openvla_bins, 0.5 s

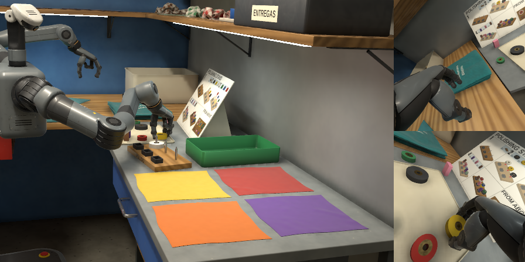R -151 13 2088, -5 97 24, 62 -15 77, 50, tips 17 12 124, 26 79 125, 6 78 124, -13 40 59. L -517 -269 2396, -4 97 25, -87 9 -48, 65, tips 17 -6 124, 27 -87 124, 6 -88 124, -13 -40 67. Base. Camera 549, 5 -97 -24

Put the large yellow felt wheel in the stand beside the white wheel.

133 70 93 130 130 129 92 128 128 128 128 128 128 128 128 128 128 128 128 128 128 128 128 128 128 170 128 128 128 128 128 128 128 128 128 128 128 128 128 128 128
